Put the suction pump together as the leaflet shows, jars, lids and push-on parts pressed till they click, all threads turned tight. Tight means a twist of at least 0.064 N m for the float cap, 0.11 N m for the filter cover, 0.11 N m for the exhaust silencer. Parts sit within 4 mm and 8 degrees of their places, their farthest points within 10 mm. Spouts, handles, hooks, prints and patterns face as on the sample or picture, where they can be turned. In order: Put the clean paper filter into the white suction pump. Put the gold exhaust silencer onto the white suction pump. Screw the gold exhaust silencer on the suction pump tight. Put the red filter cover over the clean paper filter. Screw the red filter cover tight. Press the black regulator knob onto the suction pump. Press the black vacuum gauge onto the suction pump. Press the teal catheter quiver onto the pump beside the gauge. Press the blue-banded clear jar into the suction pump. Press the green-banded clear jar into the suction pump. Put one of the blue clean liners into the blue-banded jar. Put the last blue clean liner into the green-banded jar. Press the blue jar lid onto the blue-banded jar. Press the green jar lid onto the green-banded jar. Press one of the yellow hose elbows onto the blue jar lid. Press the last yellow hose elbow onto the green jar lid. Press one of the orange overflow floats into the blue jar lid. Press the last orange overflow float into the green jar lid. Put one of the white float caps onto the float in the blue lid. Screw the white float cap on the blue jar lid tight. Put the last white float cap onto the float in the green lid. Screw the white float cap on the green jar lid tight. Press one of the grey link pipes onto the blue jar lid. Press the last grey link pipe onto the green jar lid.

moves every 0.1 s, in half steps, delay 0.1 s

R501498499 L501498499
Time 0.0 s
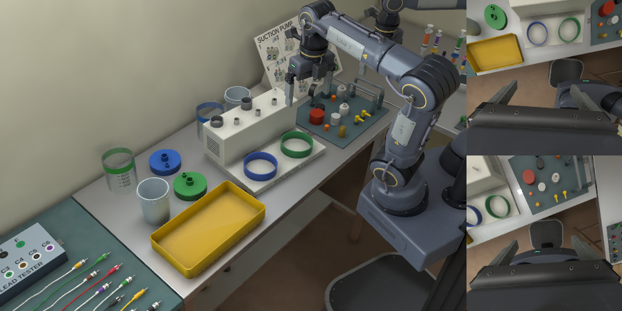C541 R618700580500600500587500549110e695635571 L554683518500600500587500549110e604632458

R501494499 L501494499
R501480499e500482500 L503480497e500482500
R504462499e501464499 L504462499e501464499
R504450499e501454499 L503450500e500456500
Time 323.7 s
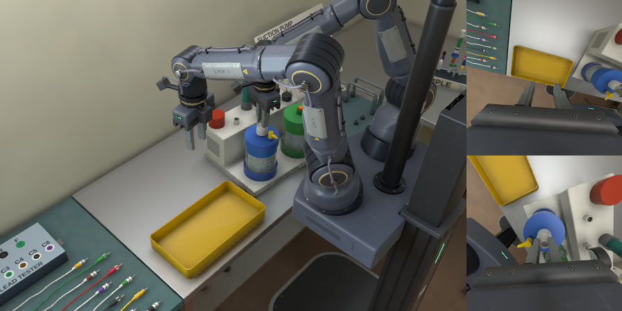C541 R527723542500600500473500596017e593622538 L480699491501600500557500582039e543616451

R503502500500608500500
R503500500500608500500e497508452
R503500500500606500500
R503500500500608500500
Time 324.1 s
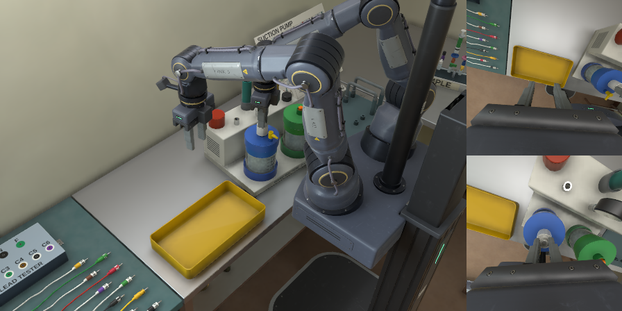C541 R527723542500600500552500585017e592623529 L480699491501600500557500582039e543616451

R503500500500608500500
R503500500501608501500e494516449
R503500500503608500500
R503502500500610500500
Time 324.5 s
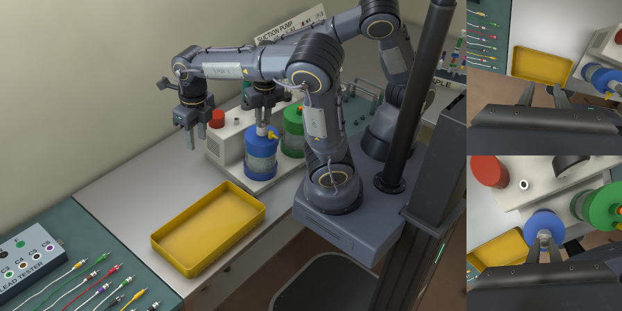C541 R527723542500600500598500519017e591626518 L480699491500600500557500582039e543616451

R503502500500606500500
R503502500500608500500e492528452
R504502501500608500500
R504500501500608500500
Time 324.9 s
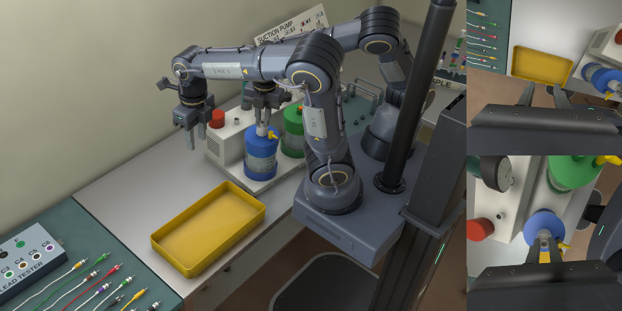C541 R527723542500600500581500442017e590632509 L480699491501600500557500582039e543616451

R503500500500606500500e490534457
R503502500501608499500
R503502500501608499500
R504502501500608500500
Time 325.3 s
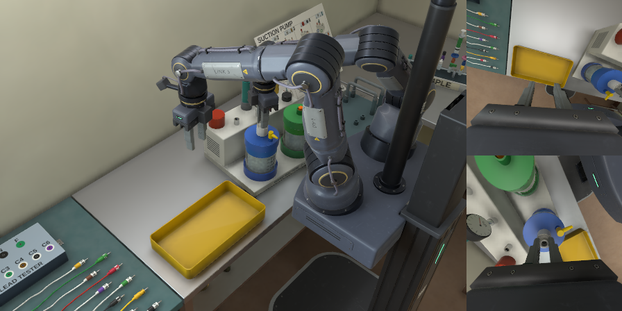C541 R527724542500600500513500401017e588639500 L481699491500600500557500582039e543616451

R503500500500582500500
R503500500500540500500
hold
hold
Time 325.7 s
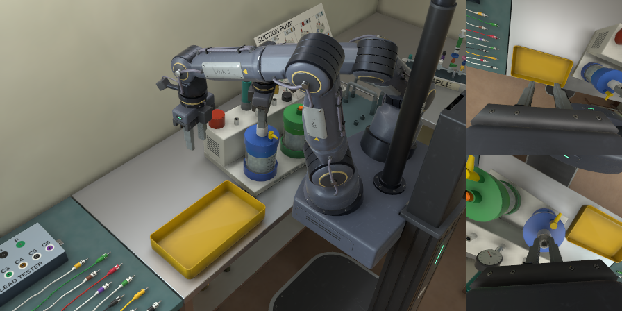C541 R527724542500600500475500403017e587642497 L480699491500600500557500582039e543616451

R503500500500500500510
hold
hold
hold
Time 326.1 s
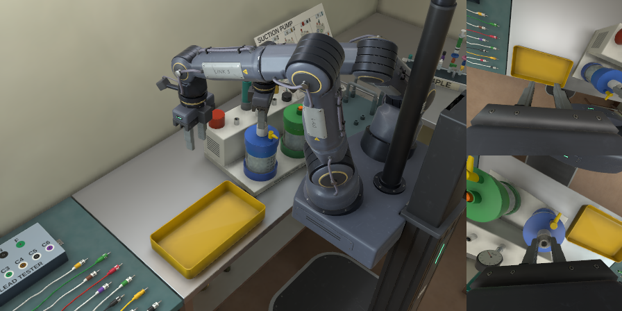C541 R527724542500600500475500403027e587642497 L480699491500600500557500582039e543616451

R504498501500492500500
R504498501500454500500e503492505
R503498500500414500500
R503498500501398501500
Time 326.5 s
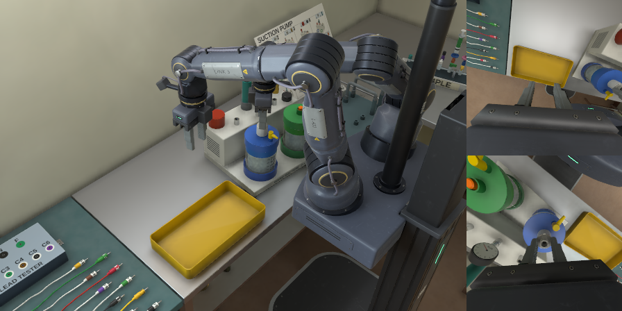C541 R527724542501600500508500400027e587640500 L480699491500600500557500582039e543616451

R503498500500394500500
R503498500500394500500
R501498501499394501500e508472536
R503498500500392500500
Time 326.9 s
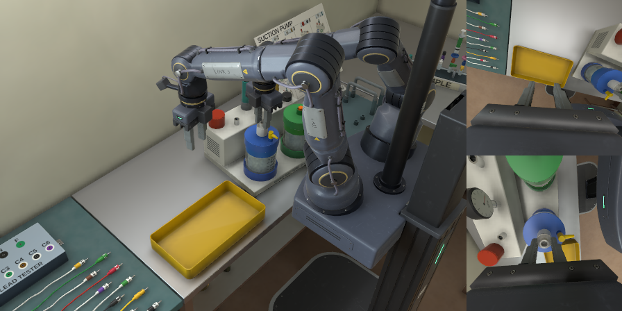C541 R527724542500600500578500437027e590632508 L480699491500600500557500582039e543616451

R503498500500396500500
R503498500500396500500
R504500501500394500500
R503498500500394500500
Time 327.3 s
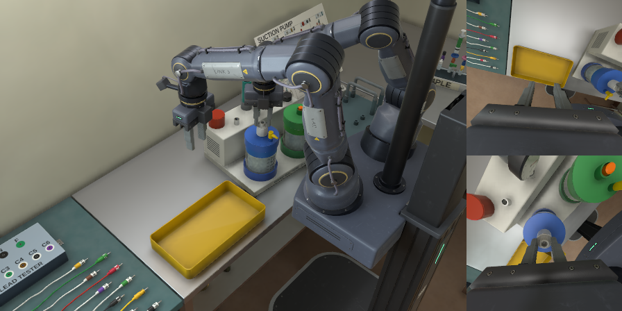C541 R527724542500600500599500512027e591627518 L480699491500600500557500582039e543616451

R503498500500394500500e504484541
R503498500499396501500
R503498500500396500500
R503498500500394500500
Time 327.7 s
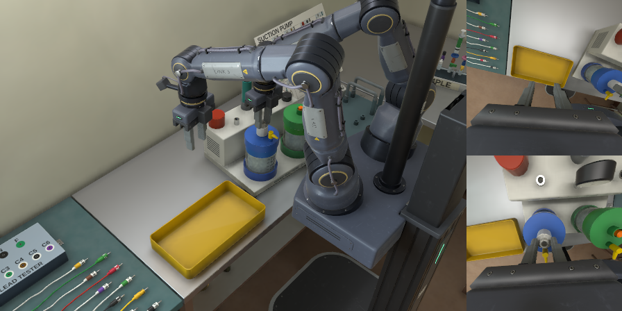C541 R527724542500600500561500579027e592624527 L480699491500600500557500582039e543616451

R503500500500392500500e501492541
R504500501500394500500
R503498500500392500500
R503498500500394500500
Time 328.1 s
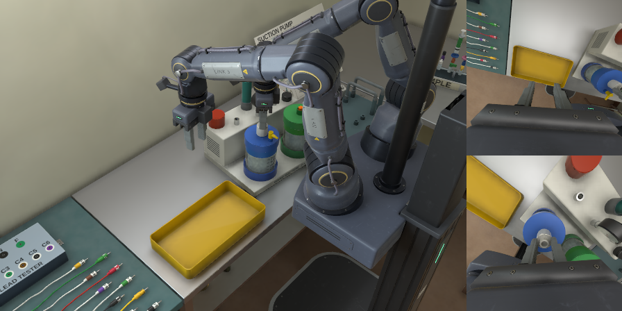C541 R527724542500600500485500599027e592622537 L480699491500600500557500582039e543616451

R503498500500392500500e499498537
R503498500500394500500
R503498500500394500500
R503500500500394500500
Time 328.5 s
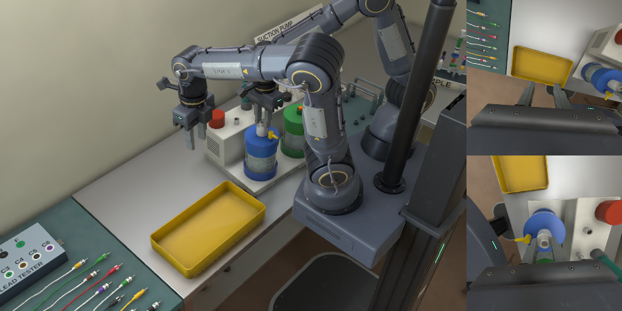C541 R527724542500600500418500557027e592622546 L480699491500600500557500582039e543616451

R503500500500394500500
R503498500500394500500e499504534
R503498500500396500500
R503498500500394500500
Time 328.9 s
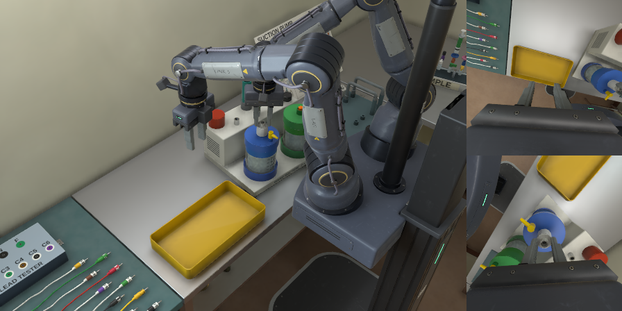C541 R527724542500600500402500482027e592623554 L480699491500600500557500582039e543616451

R504500501500400500500
R504500501499436501500
R503498500
R501498499500498500500
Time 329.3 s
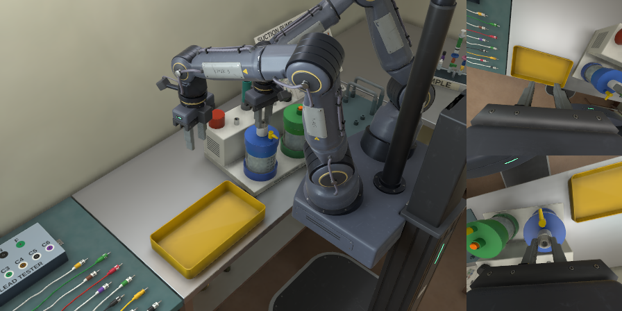C541 R527724542500600500422500438027e592624559 L480699491500600500557500582039e543616451

R501498499500500500496
hold
hold
R504500501500502500496
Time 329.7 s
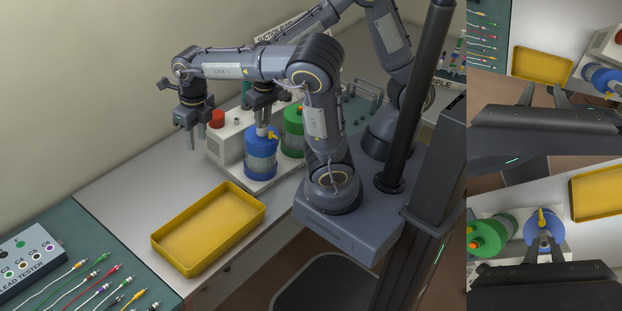C541 R527724542500600500422500438023e591624559 L480699491500600500557500582039e543616451

hold
R503498500500500500496
hold
R503498500500500500496
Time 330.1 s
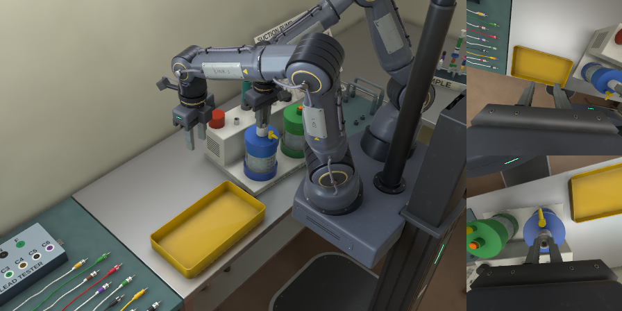C541 R527724542500600500422500438017e591624559 L480699491501600500557500582039e543616451

R503498500500508500500
R503498500500546500500e500494479
R503500500500586500500
R503500500500604500500
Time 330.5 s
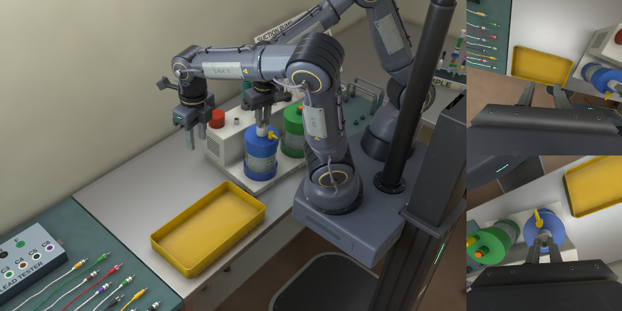C541 R527724542500600500406500467017e592623556 L480699491500600500557500582039e543616451

R503500500500608500500
R503500500500606500500
R503500500500608500500e501498453
R503500500500608500500
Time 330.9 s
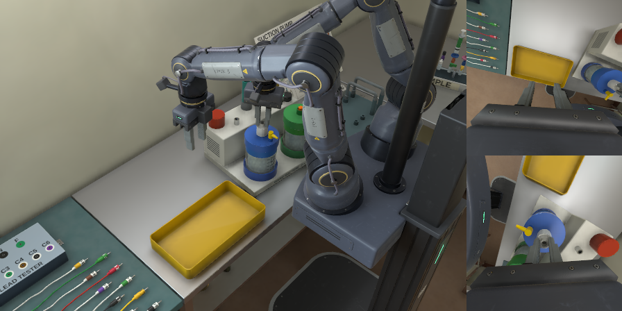C541 R527724542500600499411500545017e592622547 L480699491501600500557500582039e543616451

R503500500501610499500
R503500500501608499500
R503500500500610500500
R503500500500608500500
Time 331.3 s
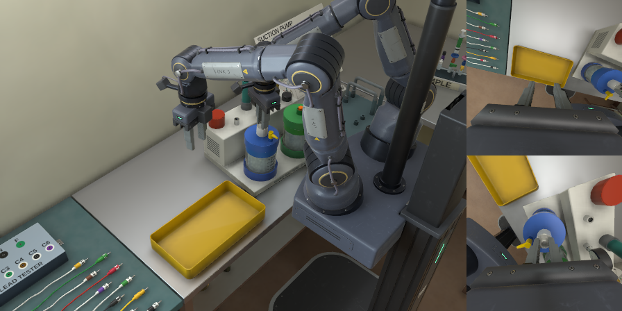C541 R527724542500600500472500596017e592622539 L480699491500600500557500582039e543616451

R503500500500610500500e498506451
R503500500500610500500
R503500500501610501500
R503500500500608500500
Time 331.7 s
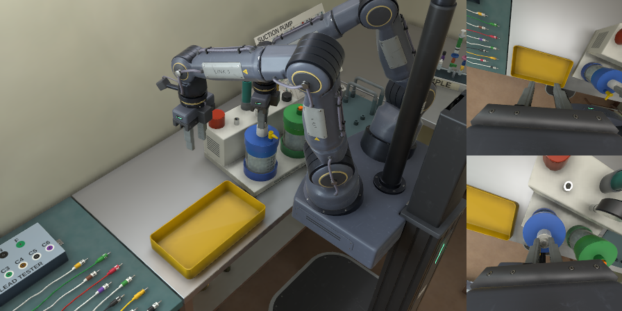C541 R527724542500600500551500586017e592624529 L480699491500600500557500582039e543616451

R503500500500610500500e496514451
R503500500500608500500
R503500500500610500500
R503500500500606500500
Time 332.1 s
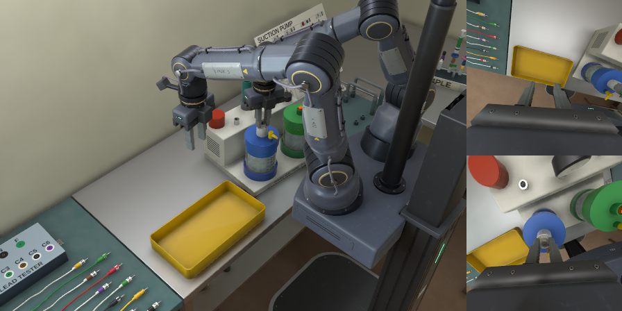C541 R527724542500600500598500520017e591627519 L480699491500600500557500582039e543616451

R503500500501608499500e493526448
R503500500501606499500
R503500500500606500500
R503500500501610501500
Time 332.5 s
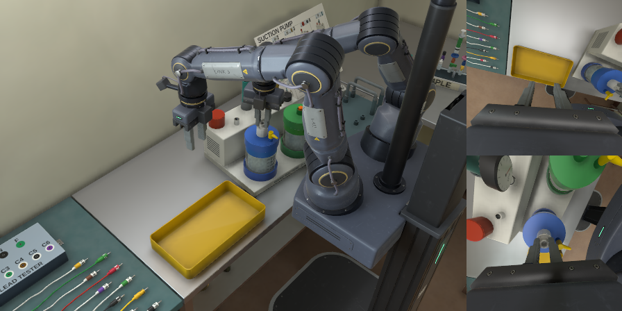C541 R527724542500600500582499443017e589632509 L480699491500600500557500582039e543616451

R503500500501608501500e492534455
R503500500500608500500
R503500500500610500500
R503500500500608500500
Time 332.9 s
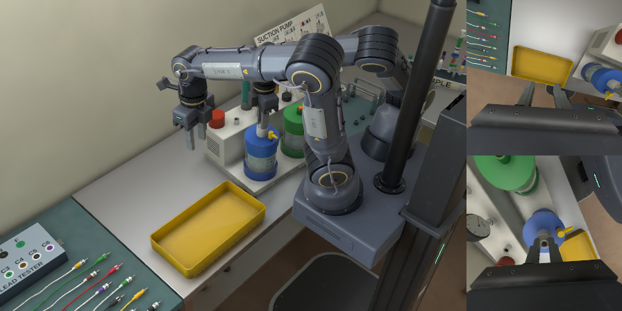C541 R527725542500600500514500401017e588639500 L480699491501600500557500582039e543616451

R503500500500600500500e491536465
R503500500500564500500
R503500500500524500500
hold
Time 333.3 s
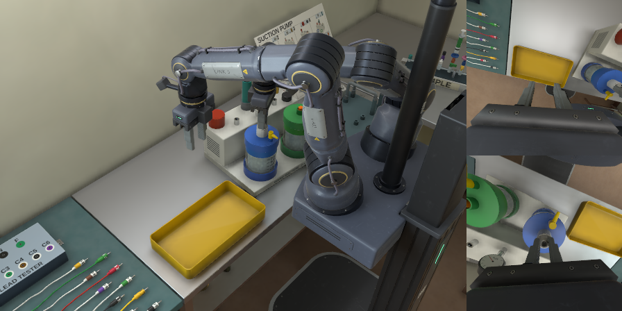C541 R527725542500600499466499406017e586644496 L480699491500600500557500582039e543616451

hold
hold
hold
R503500500500500500510
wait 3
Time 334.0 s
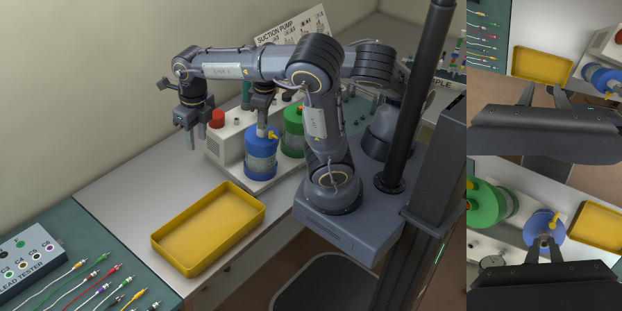C541 R527725542500600499466500406027e586644496 L480699491501600500557500582039e543616451

hold
hold
R504498501500476500500
R503498500501434501500
R503498500501404501500
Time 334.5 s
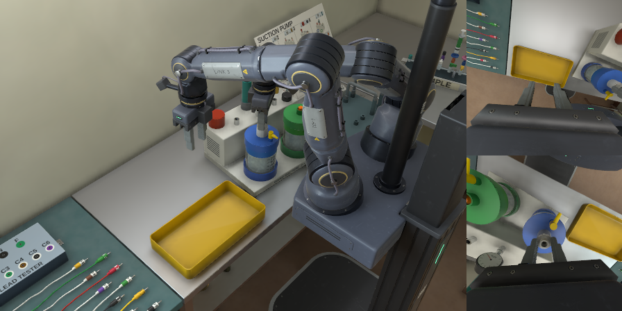C541 R527725542500600500488500401027e587642498 L480699491500600500557500582039e543616451

R503498500500396500500e507470531
R501498501500394500500
R501498501500396500500
R504498501500396500500
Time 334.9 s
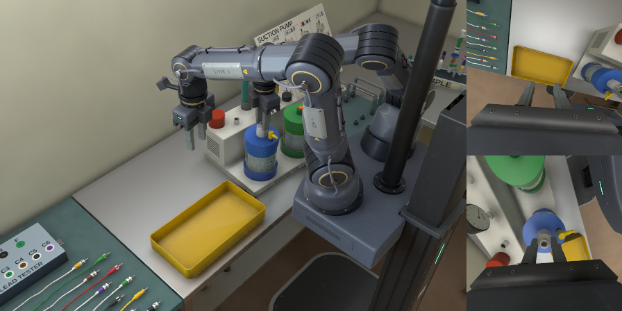C541 R527725542500600500562500422027e589635506 L480699491500600500557500582039e543616451

R503498500500396500500e508474536
R503498500500394500500
R503498500500394500500
R503498500499394501500
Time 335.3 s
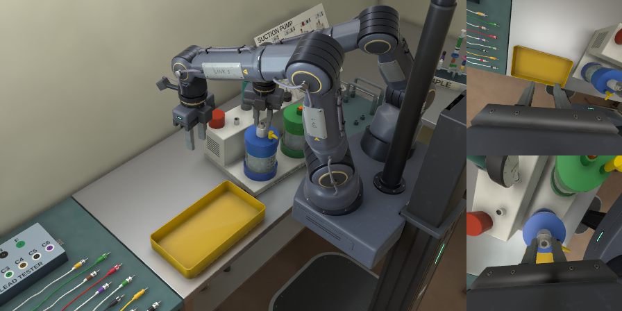C541 R527725542500600500599500489027e590629515 L480699491500600500557500582039e543616451

R503498500500396500500e505482539
R503498500500394500500
R503498500500394500500
R504498501500394500500
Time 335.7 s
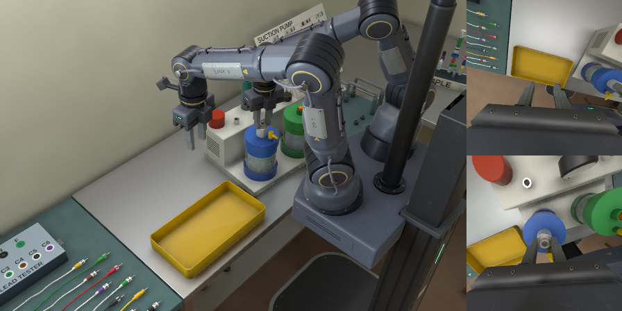C541 R527725542500600500578500562027e591625524 L480699491500600500557500582039e543616451

R503500500500394500500e501488541
R503500500500396500500
R503498500500398500500
R503498500500394500500
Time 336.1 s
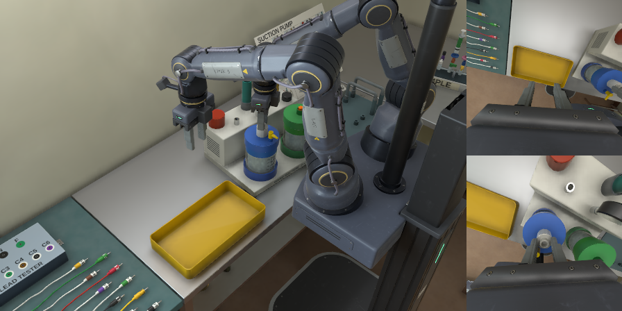C541 R527725542500600500510500600027e592622534 L480699491500600500557500582039e543616451

R503498500500396500500e501498538
R503498500500396500500
R503498500500396500500
R503498500500420500500
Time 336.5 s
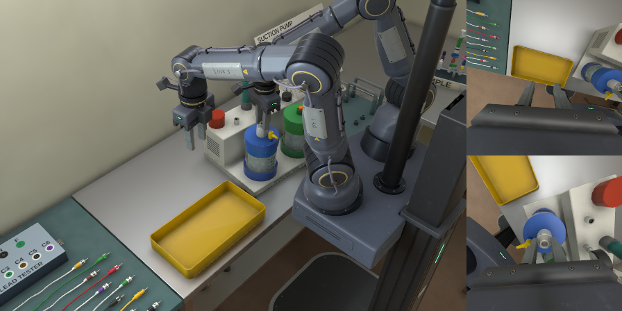C541 R527724542500600500436500577027e592622543 L480699491501600500557500582039e543616451

R504500501500462500500
hold
R503498500
R503498500500500500496
hold
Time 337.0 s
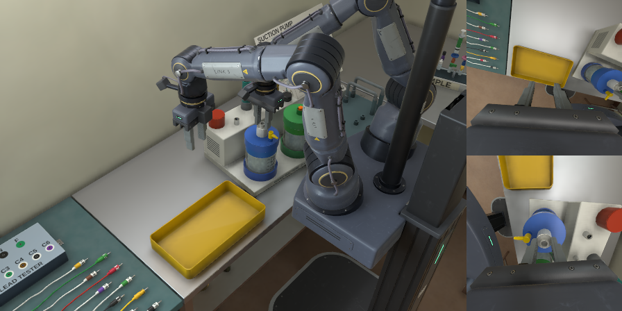C541 R527724542500600500424500565027e592622545 L480699491500600500557500582039e543616451

hold
hold
R503498500499500501496
hold
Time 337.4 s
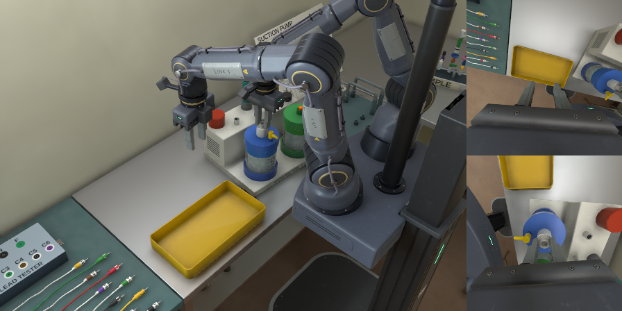C541 R527725542500600500424500565019e592622545 L480699491500600500557500582039e543616451

R503498500500500500496
hold
R503500500
R503500500500500500496
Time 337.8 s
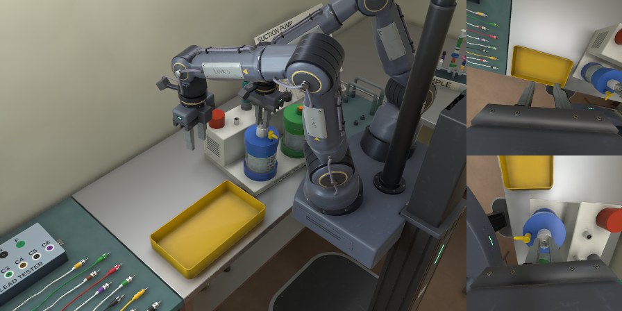C541 R527724542500600500424500565017e592622545 L480699491500600500557500582039e543616451

R503500500500524500500
R503500500500566500500e499500467
R503502500500596500500
R503502500500604500500
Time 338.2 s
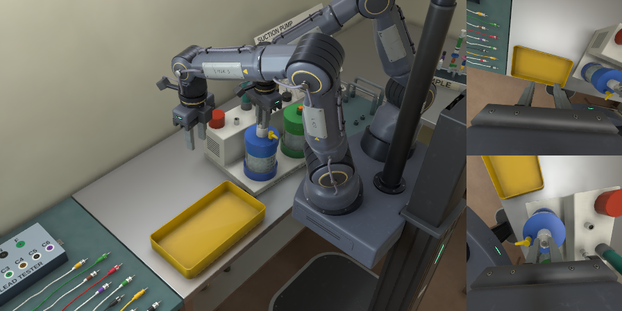C541 R527725542500600500457500590017e592622540 L481699491500600500557500582039e543616451

R503502500500606500500
R503502500500606500500
R503502500500604500500e496508451
R503502500500604500500
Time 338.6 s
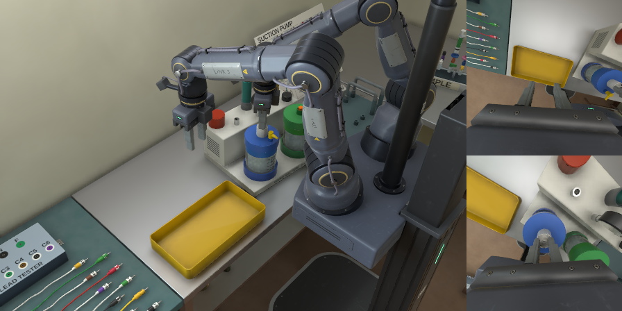C541 R527725542500600500534500594017e592623531 L480699491500600500557500582039e543616451

R503502500500606500500
R503502500500604500500
R503502500500608500500e494520449
R503502500500606500500
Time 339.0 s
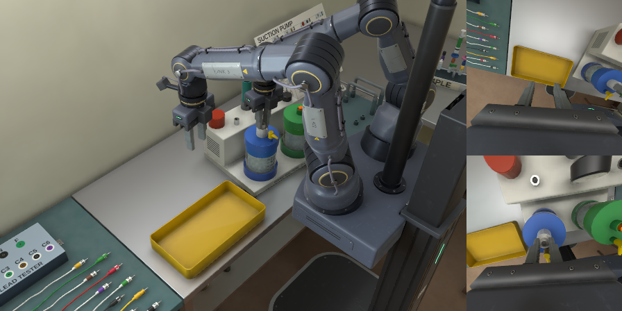C541 R527725542500600499592500540017e591626521 L480699491501600500557500582039e543616451

R503502500501604499500
R503502500501604499500
R503502500500604500500
R503502500500604500500e493528454
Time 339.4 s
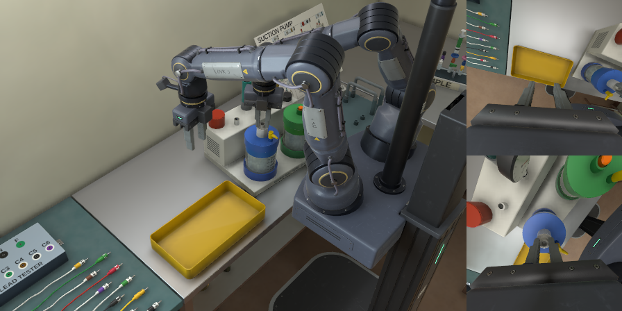C541 R527725542500600500593500464017e590631512 L480699491500600500557500582039e543616451

R503502500500606500500
R503502500500604500500
R504502501500604500500
R504500501501606499500e489536458
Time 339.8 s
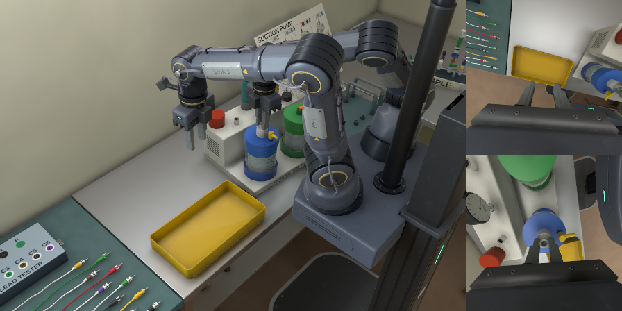C541 R527725542500600500540500408017e588637503 L480699491500600500557500582039e543616451

R503500500501606499500
R503500500500608500500
R503500500500582500500
R504500498500540500500
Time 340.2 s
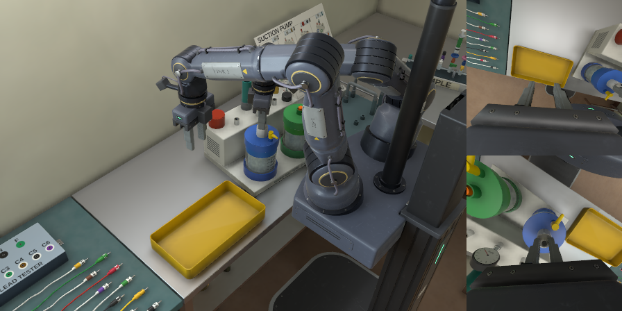C541 R527725542500600500469500405017e586643496 L480699491500600500557500582039e543616451

R503500500
R503500500500502500500
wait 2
R503498500
R503496500e501506496
hold
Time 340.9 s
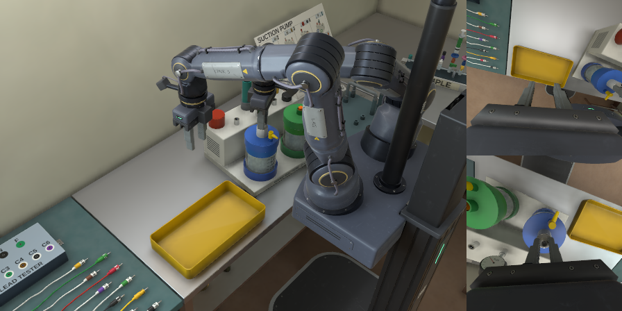C541 R527725542500600500465500406017e586644496 L480699491500600500557500582039e543616451

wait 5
R503494500
hold
hold
R503494500500500500513
hold
hold
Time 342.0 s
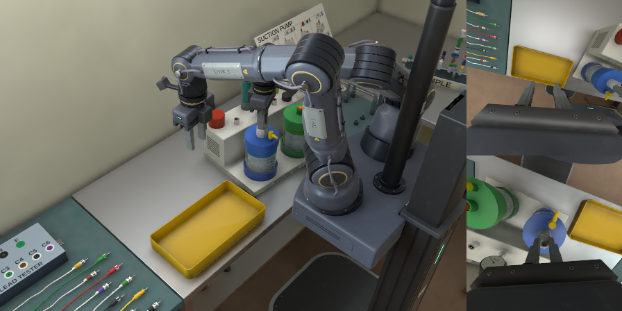C541 R527725542501600500465500406017e586644496 L480699491501600500557500582039e543616451

hold
hold
hold
hold
hold
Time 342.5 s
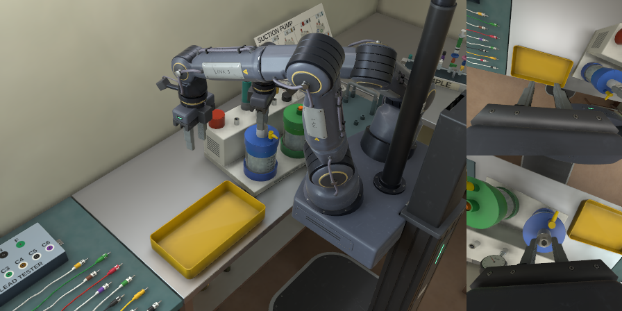C541 R527724542501600500465500406030e586644496 L480699491501600500557500582039e543616451

hold
hold
R504502501
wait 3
R503498500499456501500
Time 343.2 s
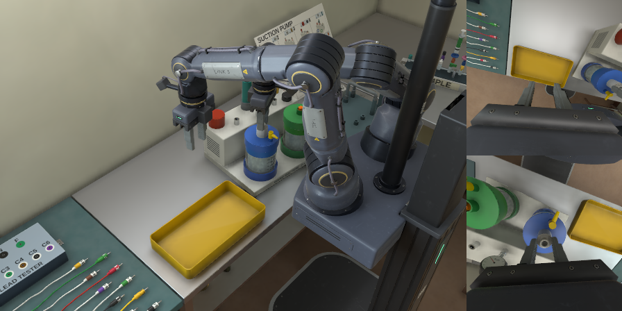C541 R527725542501600500465500407030e586644496 L480699491500600500557500582039e543616451

R503498500499410501500
R503498500500392500500e509468529
R503496500500398500500
R503484500500436500500
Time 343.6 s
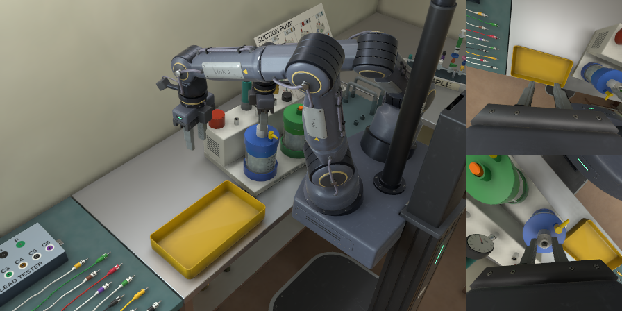C541 R527725542501600500527500404030e588638502 L481699491500600500557500582039e543616451

R504472501501478501500
R504474501501492501500
R506482502500490500500
R509484511500480500500
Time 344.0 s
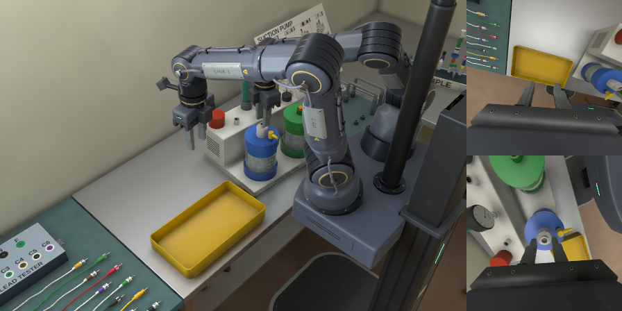C541 R527720542500600500546500411030e590635504 L481699491500600500557500582039e543616451

R515482519500470500500
R529482534500464500500
R543486551500462500500
R555490570500462500500e521466543
